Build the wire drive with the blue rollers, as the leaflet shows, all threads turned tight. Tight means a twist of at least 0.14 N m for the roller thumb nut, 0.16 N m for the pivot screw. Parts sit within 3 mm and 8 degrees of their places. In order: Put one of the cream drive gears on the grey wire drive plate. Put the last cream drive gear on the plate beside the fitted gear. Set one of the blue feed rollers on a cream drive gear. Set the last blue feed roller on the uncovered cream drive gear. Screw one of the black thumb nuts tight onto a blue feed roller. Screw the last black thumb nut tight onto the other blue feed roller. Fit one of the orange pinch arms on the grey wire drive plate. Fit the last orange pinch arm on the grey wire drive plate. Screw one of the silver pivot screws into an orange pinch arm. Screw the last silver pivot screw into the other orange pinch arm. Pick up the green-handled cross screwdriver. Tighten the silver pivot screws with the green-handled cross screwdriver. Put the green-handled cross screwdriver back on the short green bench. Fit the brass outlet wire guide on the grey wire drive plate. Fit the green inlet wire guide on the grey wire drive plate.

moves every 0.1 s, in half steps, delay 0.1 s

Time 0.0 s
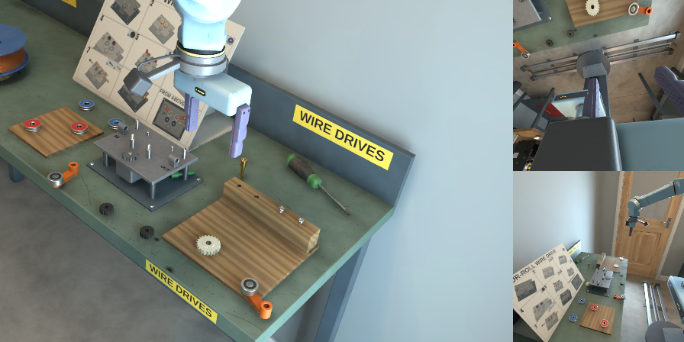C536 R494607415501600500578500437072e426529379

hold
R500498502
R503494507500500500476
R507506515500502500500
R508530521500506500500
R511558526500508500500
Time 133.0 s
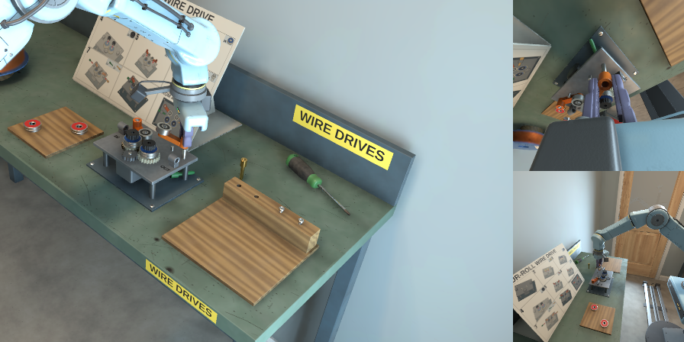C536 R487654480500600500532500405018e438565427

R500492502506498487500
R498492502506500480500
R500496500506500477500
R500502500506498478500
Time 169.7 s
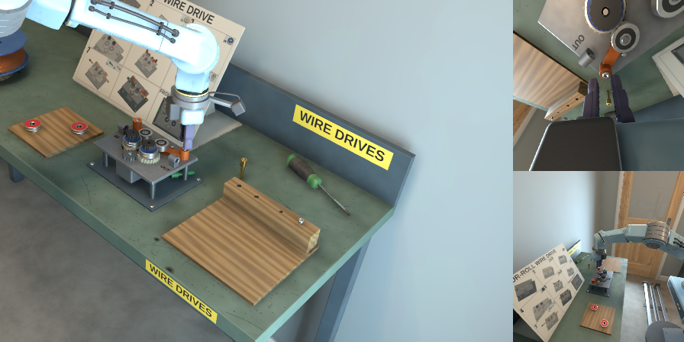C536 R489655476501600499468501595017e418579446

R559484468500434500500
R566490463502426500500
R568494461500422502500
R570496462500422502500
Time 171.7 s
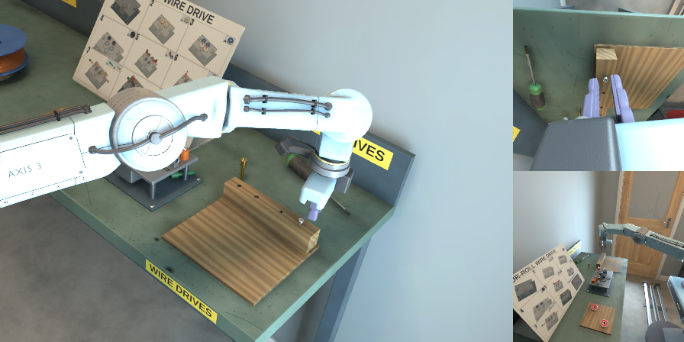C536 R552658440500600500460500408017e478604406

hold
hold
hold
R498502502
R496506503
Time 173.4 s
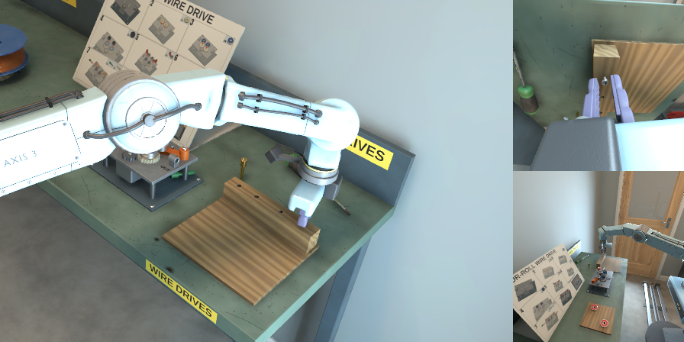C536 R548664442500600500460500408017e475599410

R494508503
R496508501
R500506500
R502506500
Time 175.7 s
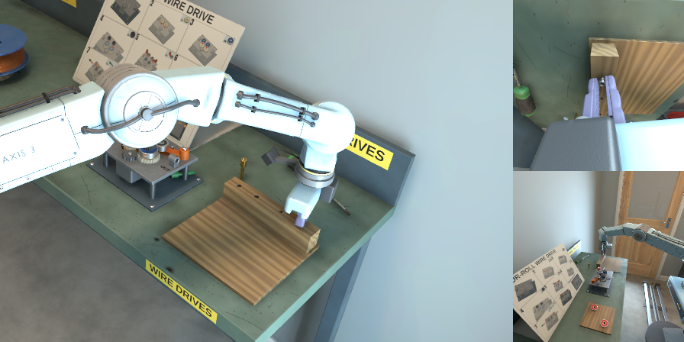C536 R547665442500600500460500408009e474597410

R496466503500498500500
R486462511500486500500
R473470519500468500500
R459476528500448500500
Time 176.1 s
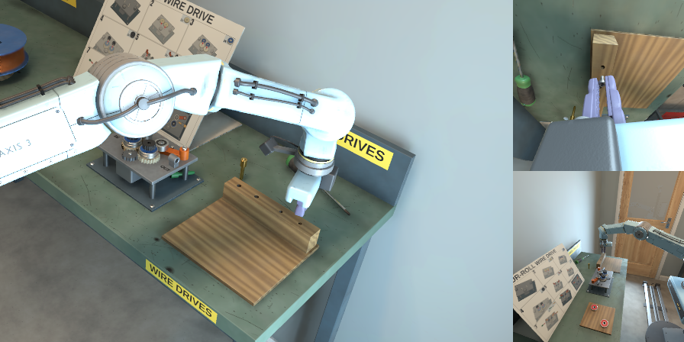C536 R545659443500600500467500406009e473593410

R449478532500430500500
R444482537500420500500
R440484540500418500500
R438486540500416500500
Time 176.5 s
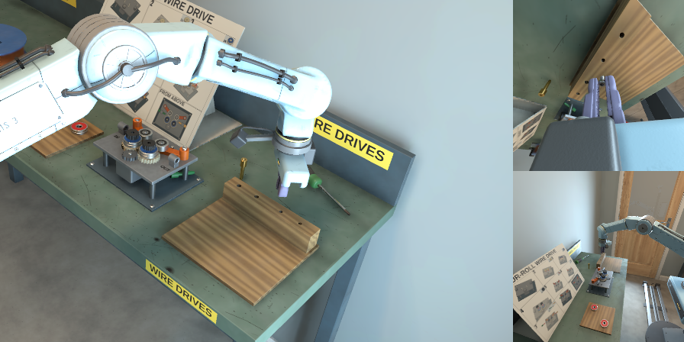C536 R534655451500600500520500402009e466582413

R438486540500414500500
R437488542500414500500
R437490542500414500500
R437494542502414502500
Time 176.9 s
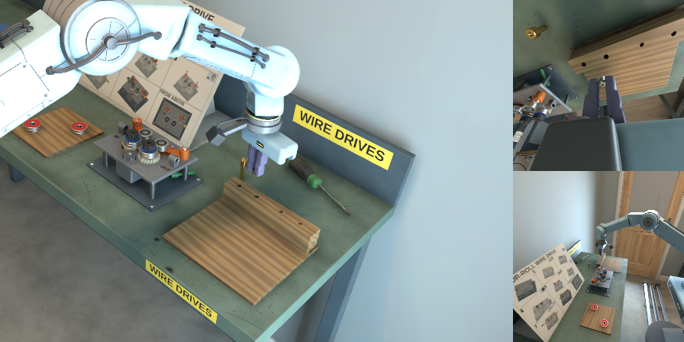C536 R520652460500600500574500433009e460574414

R437494542502416502500
R438494540500416500500
R438494540500414500500
R436496541500414500500
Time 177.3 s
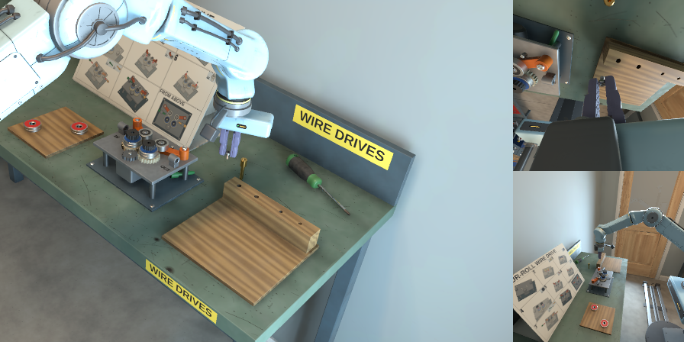C536 R507651469500600500600500491009e455568415

R436496541502416500500
R436496541502416500500
R438498540500414500500
R437500542500414500500
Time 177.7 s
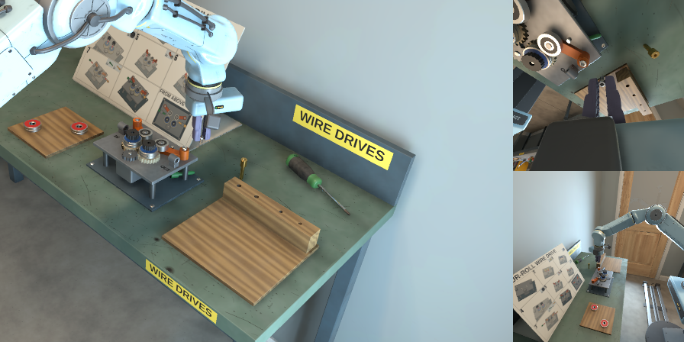C536 R493650478500600500585500553009e452566416

R437500542500416500500
R438500540502416500500
R438502540502414502500
R438502540500414500500
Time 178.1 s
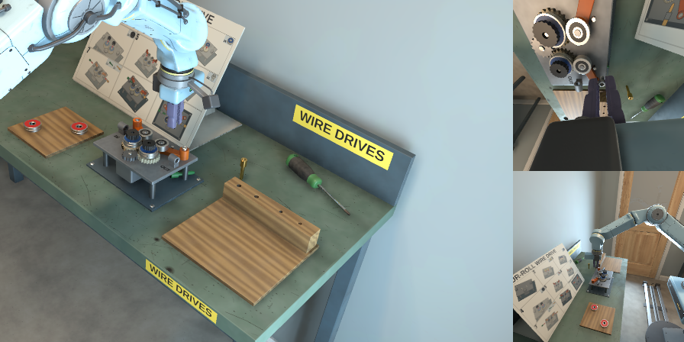C536 R479650487500600501536499593009e449565419

R438504540500418500500
R444504537500428500500
R455506529500442500500
R462512525500466500500
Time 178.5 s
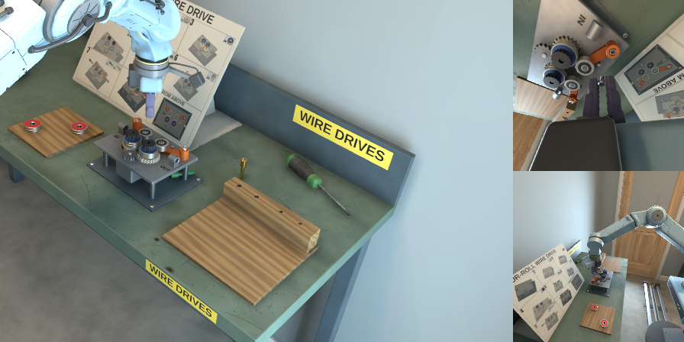C536 R467651495500600500479500598009e446568423

R469516520500488502500
R482510512
hold
hold
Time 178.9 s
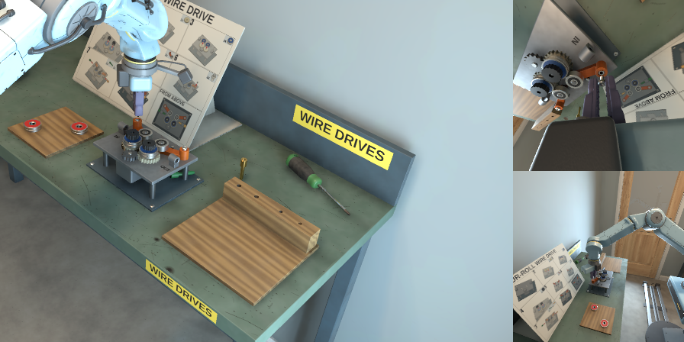C536 R461653499499600500469500595009e445570426

hold
hold
R502502500498500498500
R500506498
R500510498498500498500
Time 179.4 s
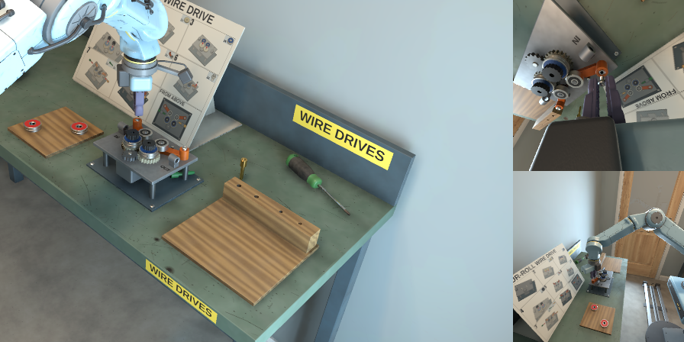C536 R462654499500600499469501595009e445570426

R500510500
R500508502
R500506500
hold
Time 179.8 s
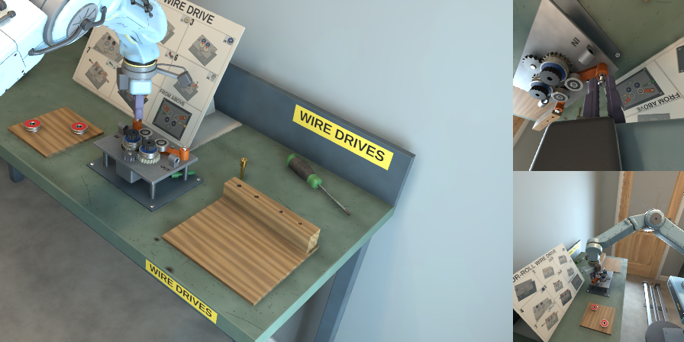C536 R462656498500600498469502595009e444571427

R500504500
R500506500
R500508500
R500500500
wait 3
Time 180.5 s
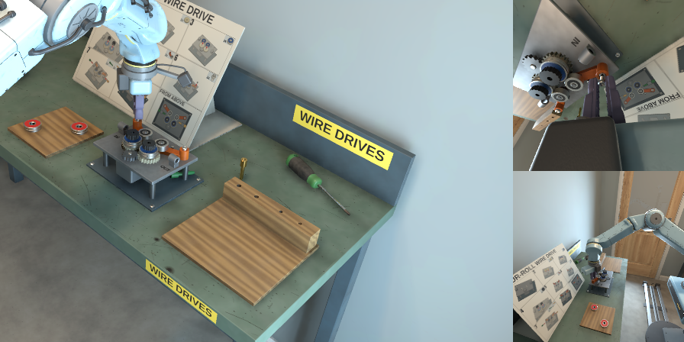C536 R462656498500600499469502595009e444571427

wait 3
R500498500
R498496500
hold
R498500500
R500504500
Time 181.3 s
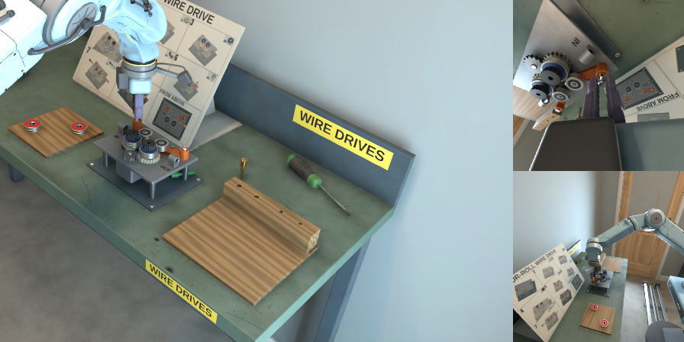C536 R461655498500600499469502595009e444571427

R500504500
R500504500
R500504500
R500504500
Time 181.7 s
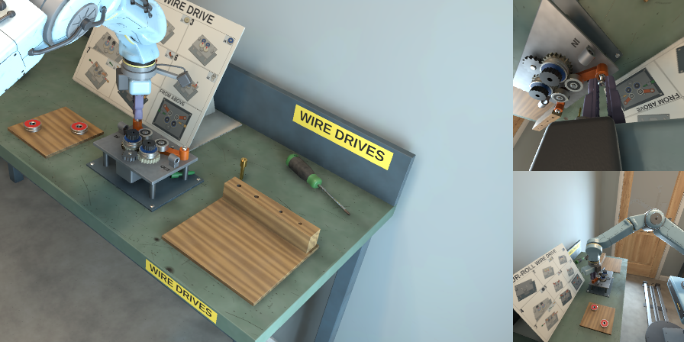C536 R461656498500600499469502595009e444571427

R500504500
R500504500
R500506500
R500506500
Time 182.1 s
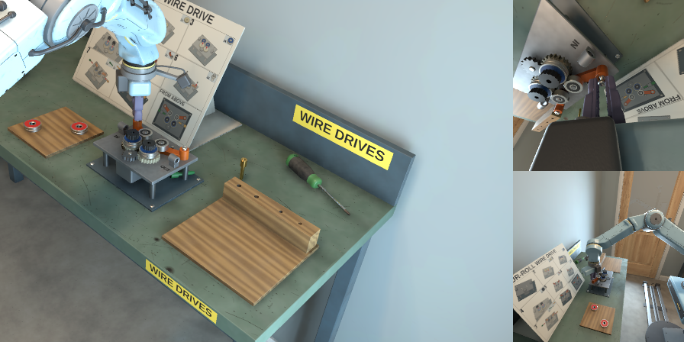C536 R461657498500600499469502595009e444571427

R500506500
R500504500
hold
R502502498
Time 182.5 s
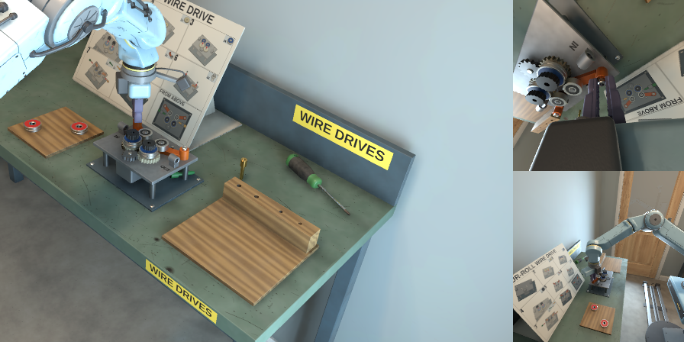C536 R461658499500600498469502595010e445572428

hold
hold
R500500500
hold
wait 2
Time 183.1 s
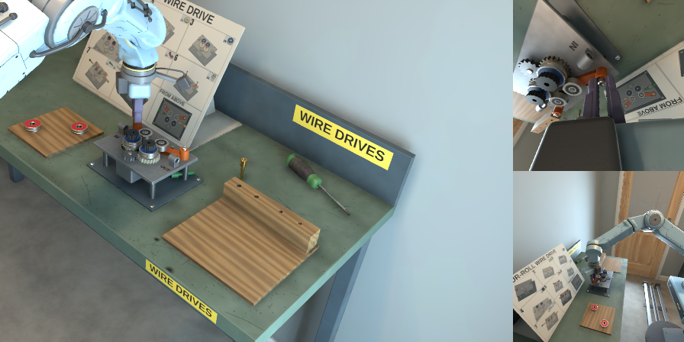C536 R461658499500600499469502595009e445572428

hold
hold
R500500498500528498500
R500500498500558498500
R498500498500582498500
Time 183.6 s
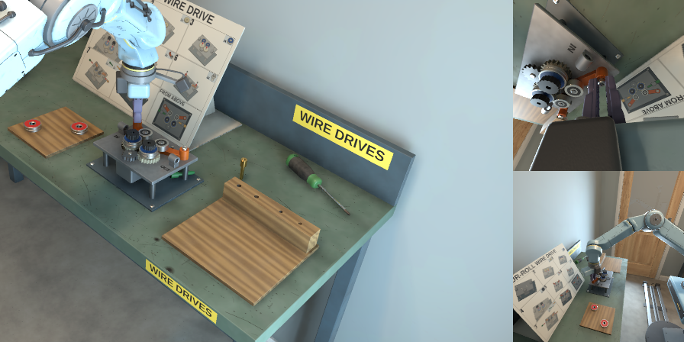C536 R461658499501600499483501599009e444572428

R498500498500598498500
R496500499498606498500
R496502499498610498500
R496502501499614496500
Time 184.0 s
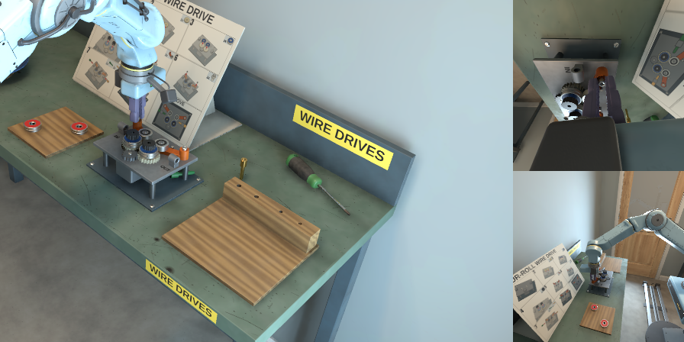C536 R460658499500600499553501585009e440570430

R498502500497614496500
R498502500498612498500
R498502500498612498500
R498502500498612498500
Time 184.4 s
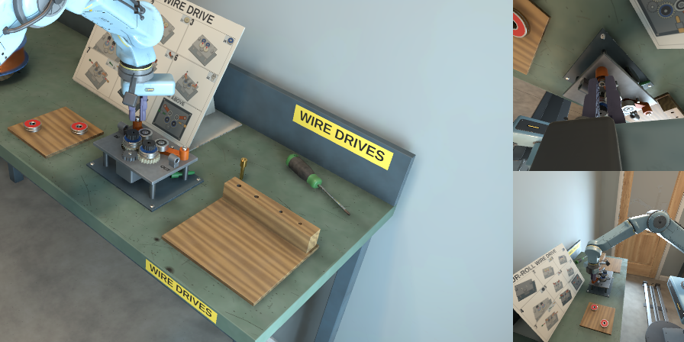C536 R460658500500600499598500517009e433569433

R500502500498612498500
R500502500497612496500
R502502500497612496500
R502502500498612498500
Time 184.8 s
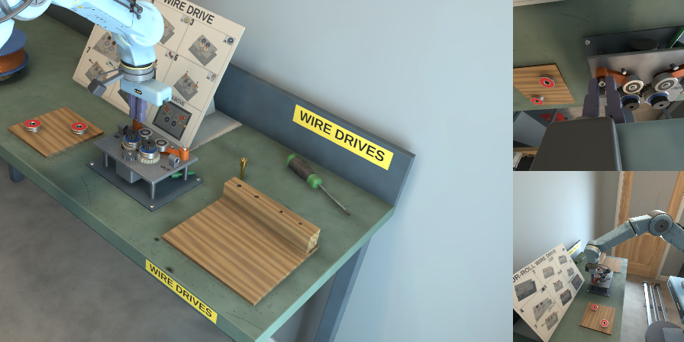C536 R460658501501600499579498439009e427569437

R502502500500612498500
R504504499500612498500
R504504497500614498500
R504504497498614498500
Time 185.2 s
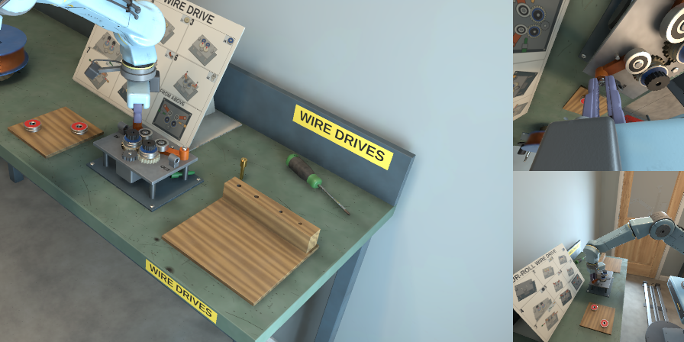C536 R461658501501600499508499400009e421571440

R504504497498612498500
R503504495500610498500
R503504495500612498500
R503504493500614498500
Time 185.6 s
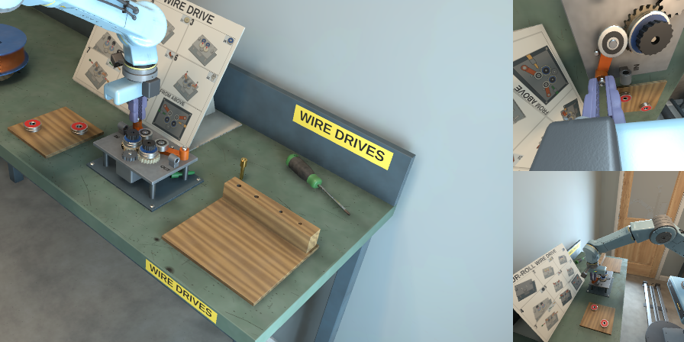C536 R462658501501600499431500428009e414574444

R503504493500610498500
R503504493500596498500
R501504496500576498500
R501504496500544498500
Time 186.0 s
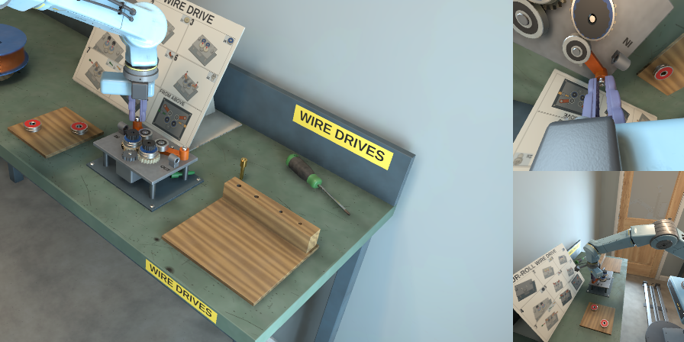C536 R462658500500600499401500488009e409577447

hold
hold
R500500500500500500500
hold
hold
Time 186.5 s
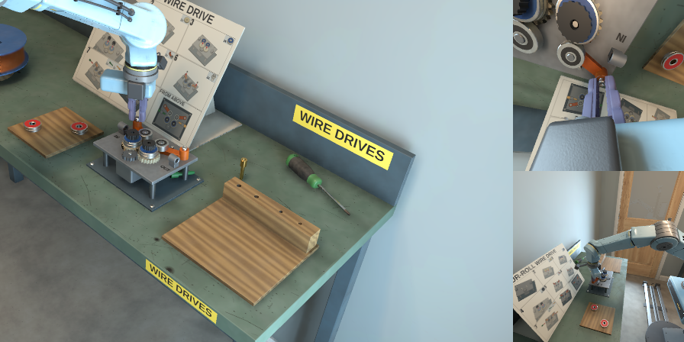C536 R462658500500600499400500507009e407577448

hold
R500500500500500500510
R500500500500500500508
hold
R500500500
